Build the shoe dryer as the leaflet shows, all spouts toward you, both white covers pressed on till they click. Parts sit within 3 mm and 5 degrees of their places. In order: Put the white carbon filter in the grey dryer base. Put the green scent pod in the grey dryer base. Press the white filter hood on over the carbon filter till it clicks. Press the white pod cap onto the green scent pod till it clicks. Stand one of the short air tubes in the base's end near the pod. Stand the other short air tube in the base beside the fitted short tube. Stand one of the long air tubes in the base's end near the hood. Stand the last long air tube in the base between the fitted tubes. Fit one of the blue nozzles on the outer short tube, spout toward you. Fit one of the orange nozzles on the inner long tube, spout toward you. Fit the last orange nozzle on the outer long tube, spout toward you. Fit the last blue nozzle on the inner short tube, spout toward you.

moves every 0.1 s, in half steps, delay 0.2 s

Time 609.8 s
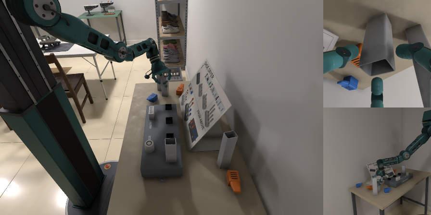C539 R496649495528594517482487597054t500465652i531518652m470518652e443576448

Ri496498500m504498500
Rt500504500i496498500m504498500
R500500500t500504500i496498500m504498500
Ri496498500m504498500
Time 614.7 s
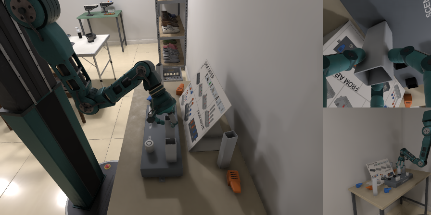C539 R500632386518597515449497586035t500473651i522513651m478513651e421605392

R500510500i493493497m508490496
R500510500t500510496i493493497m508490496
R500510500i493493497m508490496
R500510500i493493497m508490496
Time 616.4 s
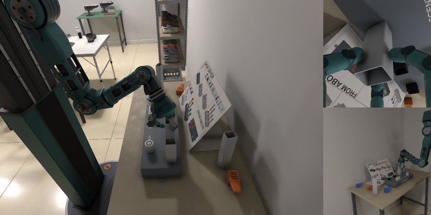C539 R499636386518597515449497586040t500470652i524514652m476514652e419606392

Rt500497501i505503501
Rm498501501
hold
Rm499501500
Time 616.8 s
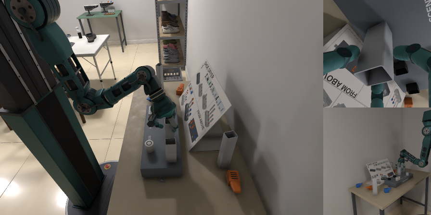C539 R499636386518597515449497586053t500465652i530517652m470517652e419606392

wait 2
R500474500500502500500t500498500i502501500m498501500
R502452502502506498500
R506452510504522488500t500498500
R509462522509540480500
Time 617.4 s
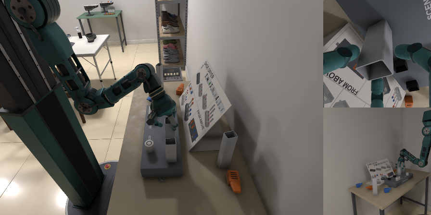C539 R500631386519597515451497587057t500463653i532518653m468518652e421605392

R515474537517546481500
R522486551523546481500
R526494561527546483500
R526498567533546485500
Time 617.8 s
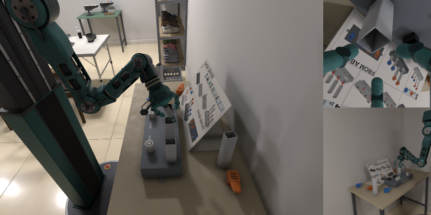C539 R503625394539591516480491598058t500463653i533519653m468519652e422605394

R526500569536542487500
R523502573540540491500
R521504575544538494500
R519506575544536496500
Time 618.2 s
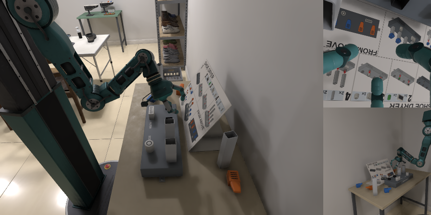C539 R509624409553581524511466593058t500463653i533519653m468519652e425604397

R517506577546534502500
R515506581548532504500
R513504581548530508500
R511504580548530512500
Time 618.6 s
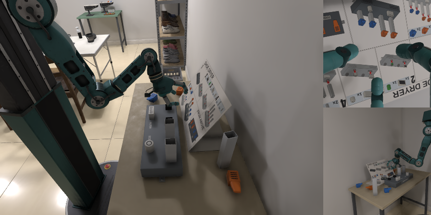C539 R513625427561571535533437570058t500463653i533519653m468519652e428603400

R507500582545530516500
R503498582545528520500
R501494584543528526500
R497488582539528531500
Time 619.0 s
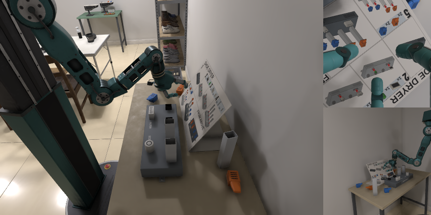C539 R515626446563564544554424535058t500463653i533519653m468519652e433602403

R489484582535530535500
R485482580531530537500
R479478577525530541500
R475476573520530543500
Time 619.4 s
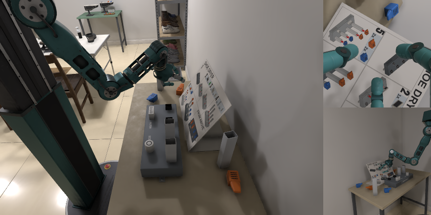C539 R512623464556568548577436501058t500463653i533519653m468519652e440598409

R471478573518532545500
R469480573516534545500
R467480571514534543500
R467482571512534542500
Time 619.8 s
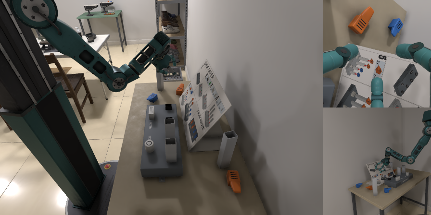C539 R506618481543578545590466473058t500463653i533519653m468519652e446593417

R465486573510536542500
R461486575509540540500
R459488573507540538500
R460492569505540538500
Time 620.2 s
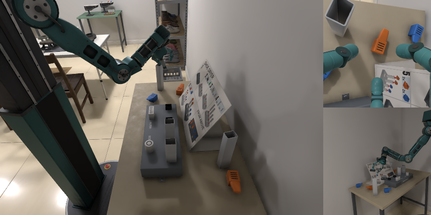C539 R497615497529586541584497446058t500463653i533519653m468519652e448589425

R466498555501536532500
R475506539499532524500
R481512527499522516500
R487514518500512510500
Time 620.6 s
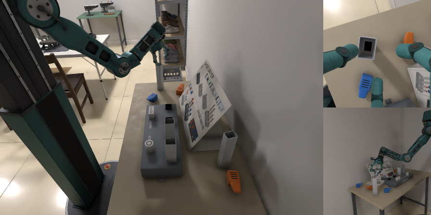C539 R489615509518592535565516425058t500463653i533519653m468519652e447586432

R494510510500506506500
R498504502
hold
hold
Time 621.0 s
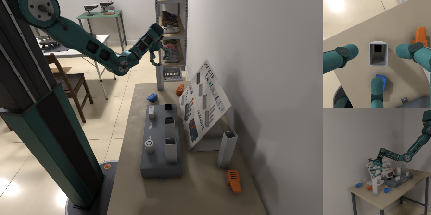C539 R487617512515593533559519421058t500463653i533519653m468519652e446586433

hold
R504516500
R506532502500502498500
R504538502
R502538502t500503500i497498500m502499500
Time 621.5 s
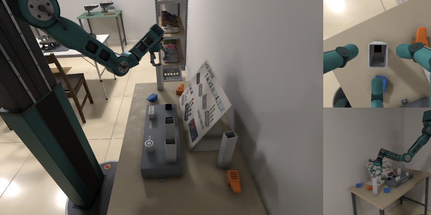C539 R488620512516593533559519421058t500463653i533519653m468519652e446586432

R502534500t500505500i495497500m504498500
R500528500t500505500
R500520500t500505500i495497500m504498500
R500514500t500505500i495497500m504498500
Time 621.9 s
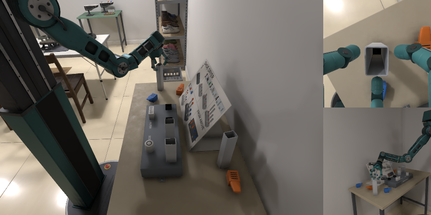C539 R489628512516593533558518421050t500467653i529517653m471517652e445587432

Rt500505500i495497500m504498500
Rt500505500i495497500m504498500
R500500500t500505500i495497500m504498500
Rt500500499i499500500m504498500
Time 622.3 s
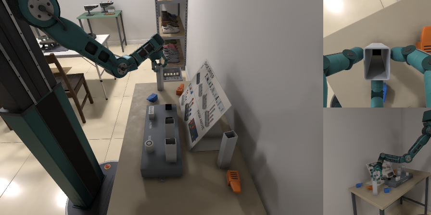C539 R489630512516593534558518421039t500472653i524514653m475514652e445587431

Rt500500499m501499500
Rt500506498i493496497m505497498
R500496498t500511497i488493495m509495496
R500476490498506502500i488493495
R503456478500512502500
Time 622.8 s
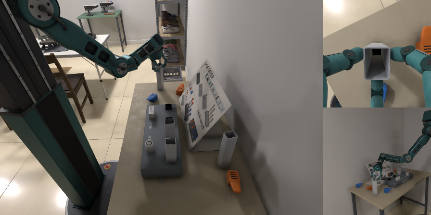C539 R489630512516593533558518421036t500473652i523513653m477513652e445587431

R508454448504522498500i488493495
R509460420508532496500t500510497i487492495m508495497
R509464404512538494500t500511496i486491494m510494496
R512468400514540493500t500512495i485490493m511494495
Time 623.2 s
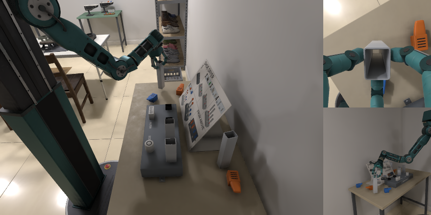C539 R490622504521592533548520414034t500474653i522513653m478513652e441593424

R514470402512540492500
R514470402510542494500i485490492
R513470404504542500500i485490493
R515470404500542506500
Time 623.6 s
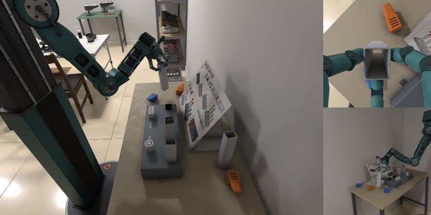C539 R493614482535588533522527406034t500475652i522513653m479512651e430601410

R515470408494542512500i486490493
R515472414489542518500i486490493
R515474420487542518500i486490493
R515476424487540518500i486490493
